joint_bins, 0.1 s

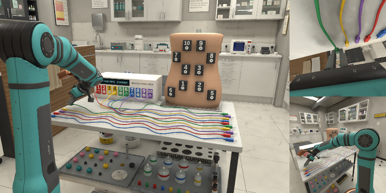R joints 11 0 114 50 62 -97, 687 32 40, 32 63 -71, -89 46 1, 12. Camera -531 -265 411, 96 -10 -27, -10 -100 0

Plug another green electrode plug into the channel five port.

128 121 130 125 120 143 0
